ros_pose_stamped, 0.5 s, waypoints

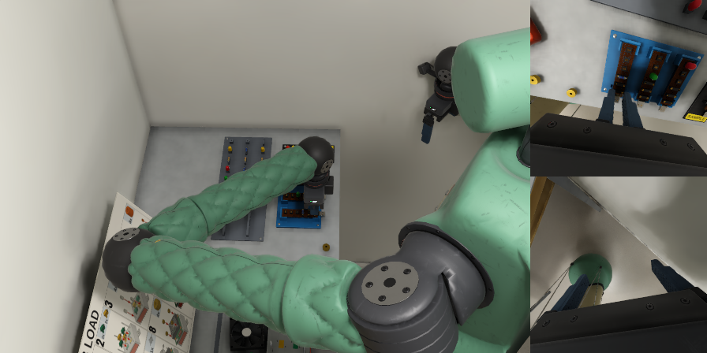R 424 -465 978, 1 1 -100, 1 -100 -1, 110. L 534 -106 900, 0 0 -100, 63 -78 0, 15. Base. Camera -105 630 2359, 44 -40 -80, -73 -68 -6
right_pose: {position: {x: 0.4244, y: -0.4647, z: 0.9781}, orientation: {x: -1.000, y: -0.005, z: -0.004, w: 0.004}}
right_gripper: {position: 0.1100}
left_pose: {position: {x: 0.5344, y: -0.1060, z: 0.8999}, orientation: {x: 0.943, y: 0.333, z: 0.002, w: 0.001}}
left_gripper: {position: 0.0146}
base: {forward: 0.0000, left: 0.0000, turn_left: 0.000}

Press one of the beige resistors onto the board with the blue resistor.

right_pose: {position: {x: 0.4244, y: -0.4648, z: 0.9781}, orientation: {x: -1.000, y: -0.005, z: -0.004, w: 0.005}}
left_pose: {position: {x: 0.5334, y: -0.1059, z: 0.8887}, orientation: {x: 0.943, y: 0.333, z: 0.002, w: 0.001}}
left_gripper: {position: 0.0088}
